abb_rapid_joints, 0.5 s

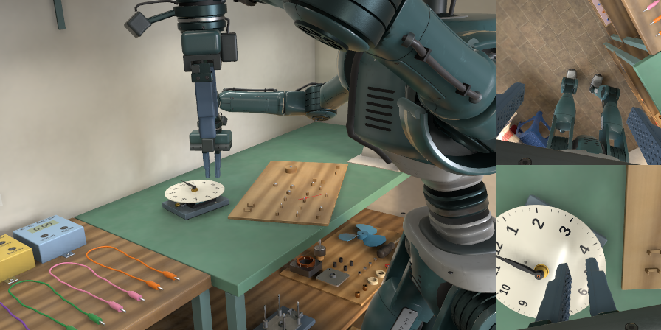R joints 23 60 -15 81 61 -94 98, 433 -519 97, 2 -1 -100, -99 16 -2, 17. L joints 126 38 -98 105 -59 97 -114, 392 141 410, 0 0 -100, 0 -100 0, 110. Torso joints 448. Base. Camera 352 837 571, -1 -95 -32, -100 3 -5
T_ROB_R: MoveAbsJ [22.9,60.4,-14.8,81.2,60.7,-94.4,98.4], vmax, fine, tool0;
T_ROB_R: g_MoveTo 17.4;
T_ROB_L: MoveAbsJ [126.4,38.3,-98.3,104.8,-58.8,96.9,-113.6], vmax, fine, tool0;
T_ROB_L: g_MoveTo 110.0;
Set_torso [447.7];
Set_base [0.0,0.0,0.0];

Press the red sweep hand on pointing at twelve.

T_ROB_R: MoveAbsJ [-9.0,63.8,11.9,97.0,64.5,-94.7,148.0], vmax, fine, tool0;
T_ROB_L: MoveAbsJ [126.2,38.3,-98.3,105.0,-59.0,96.7,-113.5], vmax, fine, tool0;
Set_torso [449.1];
Set_base [-0.1,-0.1,0.0];
